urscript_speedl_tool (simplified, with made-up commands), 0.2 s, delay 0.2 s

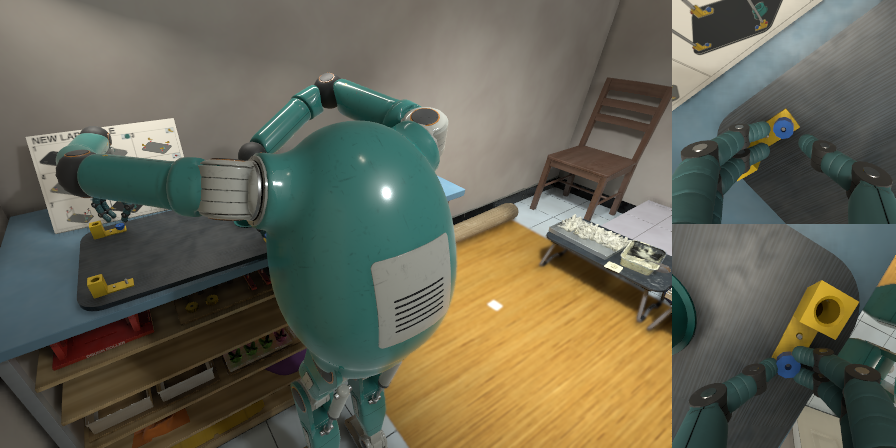R -203 576 858, 5 100 0, 86 -4 -51, 12, tips 0 -14 145, 12 16 146, -12 16 146. L -662 551 918, -7 100 -4, 99 7 -15, 27, tips 0 23 145, 12 -21 147, -12 -21 147. Base. Camera 1466, -1 54 84, 100 1 0

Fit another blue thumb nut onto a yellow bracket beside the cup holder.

right: speedl(in_tool([0.006, 0.005, -0.004, 0.03, 0.09, 1.98]), a=5)
right: rq_move(255)
right: set_thumb([0.000, 0.000, 0.000])
right: set_index([0.000, 0.000, 0.000])
right: set_middle([0.000, 0.000, 0.000])
left: speedl(in_tool([0.000, 0.000, 0.000, 0.00, 0.00, 0.00]), a=5)
left: rq_move(200)
left: set_thumb([0.000, 0.000, 0.000])
left: set_index([0.000, 0.000, 0.000])
left: set_middle([0.000, 0.000, 0.000])
set_base([0.000, 0.000, 0.00])
